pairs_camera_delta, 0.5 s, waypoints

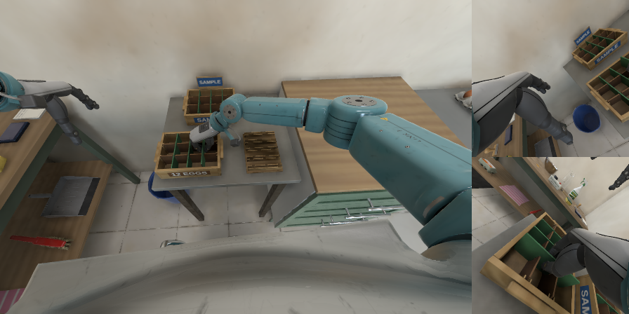R -121 -29 624, -7 48 87, -100 1 -9, 0, tips 16 40 124, 21 53 126, 4 54 125. L -378 -89 419, 0 51 86, 12 85 -51, 96, tips 15 12 123, 21 -106 124, 4 -106 125. Camera 516, 0 -51 -86

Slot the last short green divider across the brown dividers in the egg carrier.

R: position x=+0 y=+7 z=+12 rotation rx=+0.0 ry=+0.0 rz=+0.2 thumb thumb_x=+1 thumb_y=+11 thumb_z=-4 index index_x=-1 index_y=-7 index_z=-2 middle middle_x=+0 middle_y=-4 middle_z=-2 | L: position x=+0 y=+0 z=+0
